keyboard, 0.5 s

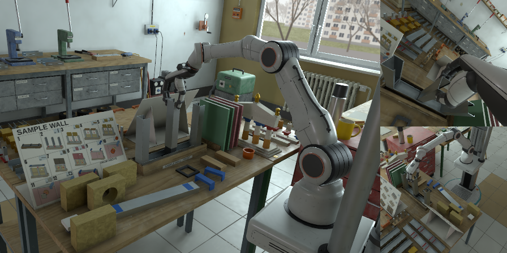R -37 464 1468, 0 100 0, -70 0 71, 43, tips 21 33 176, 34 97 178, 9 97 178, -15 61 79, -31 60 72. Base. Camera 759, 3 36 93, 100 -9 0

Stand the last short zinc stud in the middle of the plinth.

> f44 s1 x15
